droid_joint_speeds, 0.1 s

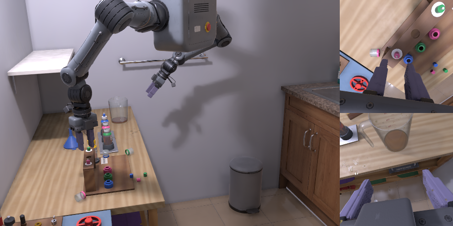R joints 0 64 -38 116 -24 -20 52, 404 -240 173, 48 43 -77, 67 -74 0, 94. L joints 71 117 -119 118 -45 -12 -111, 116 558 191, 0 0 -100, -26 -97 0, 33. Torso joints 659. Base. Camera -843 1400 717, 53 -79 -31, -84 -55 -3

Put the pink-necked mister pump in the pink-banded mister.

[0.00, 0.01, 0.00, 0.00, 0.00, 0.00, 0.00, 0.00, 0.00, -0.12, -0.16, -0.10, 0.17, -0.02, -0.01, 0.65, -0.002, 0.000, 0.000, 0.00]
